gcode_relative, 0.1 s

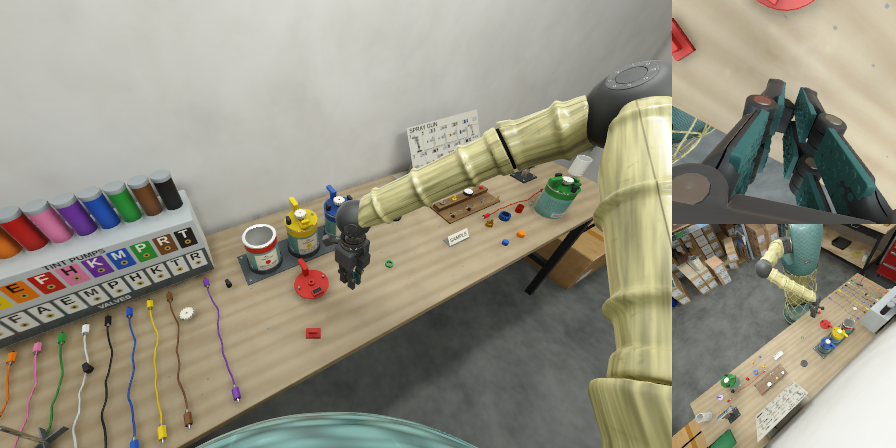R 636 -45 133, 0 0 -100, 72 -70 0, 11. Base. Camera 133 -1 818, 73 0 -68, -1 -100 0

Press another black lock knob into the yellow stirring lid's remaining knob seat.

G91 G1 X16.3 Y7.4 Z18.5 A0.0 B0.2 C-1.3 S0.3
